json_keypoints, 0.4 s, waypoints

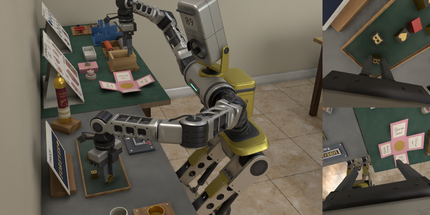R 319 -340 266, 0 0 -100, 0 -100 0, 110. L 514 272 30, 0 0 -100, -77 -64 0, 24. Base. Camera 590 1306 823, -22 -86 -46, -97 26 -2
{"right": {"points": [319.5, -339.8, 386.3, 319.4, -274.8, 266.3, 319.2, -404.8, 266.3]}, "left": {"points": [513.9, 272.2, 150.1, 496.7, 258.2, 30.1, 530.8, 286.4, 30.1]}, "base": [0.0, 0.0, 0.000]}

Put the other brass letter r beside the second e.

{"right": {"points": [319.5, -340.1, 386.3, 319.4, -275.0, 266.3, 319.3, -405.0, 266.2]}, "left": {"points": [488.6, 233.4, 204.5, 480.3, 227.7, 84.5, 497.1, 238.9, 84.5]}, "base": [-0.2, -0.1, 0.000]}
